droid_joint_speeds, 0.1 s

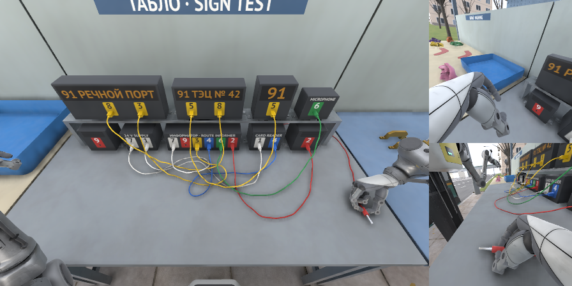R joints 17 68 -23 75 120 -101 -59, 390 -517 823, -61 21 -77, 32 95 0, 0, tips 17 37 121, 20 61 123, 7 47 76, -11 43 68. L joints 11 23 44 138 23 -108 56, 446 560 1046, 58 -28 -77, -43 -90 0, 15, tips 16 -28 122, 18 -73 124, 7 -47 80, -11 -44 71. Torso joints 734. Base. Head 0 46. Camera 133 -1 1434, 69 0 -72, 0 -100 0

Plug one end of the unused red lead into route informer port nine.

[0.00, 0.00, 0.00, 0.00, 0.00, 0.00, 0.00, 1.00, 0.000, 0.000, 0.000, 0.000, 0.000, 0.000, 0.000, 0.000, -0.018, 0.000, 0.005, -0.018, 0.00, 0.00, 0.00, 0.00, 0.00, 0.00, 0.00, 0.85, 0.000, 0.000, 0.000, 0.000, 0.000, 0.000, 0.000, 0.000, 0.000, 0.000, 0.000, 0.000, 0.000, 0.000, 0.000, 0.00, 0.00, 0.00]
